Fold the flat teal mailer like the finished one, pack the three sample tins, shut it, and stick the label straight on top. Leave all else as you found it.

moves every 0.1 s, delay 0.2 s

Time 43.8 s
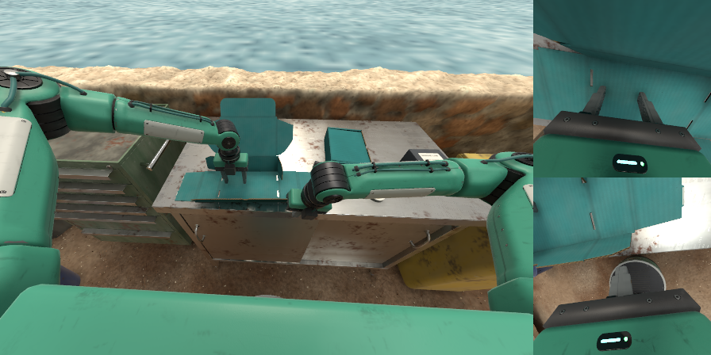C548 R523627323480596518598520501000e626568310 L470633361500600500600500499060e393537326 E503549

R505498531498496500500e502492499
R504496538493497502500
R499494540489499504500
R486498539488500505500
R472502533488500507500
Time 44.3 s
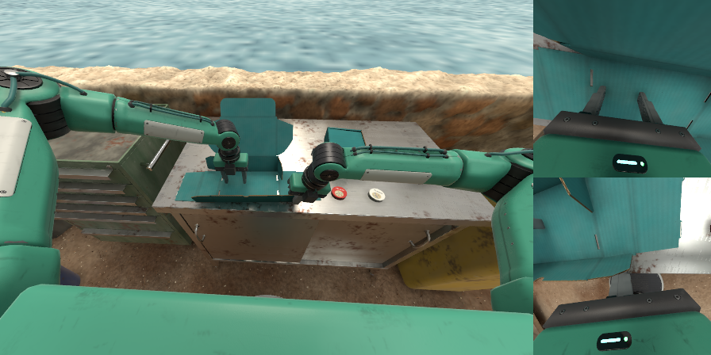C548 R524625338476597507597524503000e626566310 L470633361500600501600500499060e394537326 E503549

R462504520488500509500
R460505507487501509500
R462509489487502508500e475517512
R465512478488502507500e481518507
R479509482492501504500e487513504
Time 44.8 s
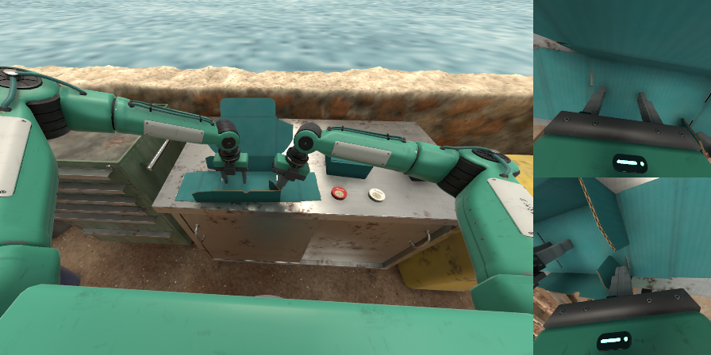C548 R505627346462591484593537494000e612573319 L470632361500600500600500499060e393537326 E503549

R495502495498500501500
R515493512506499498500
R530487522512499495500
R537487514514499493500
R537491501513499493500
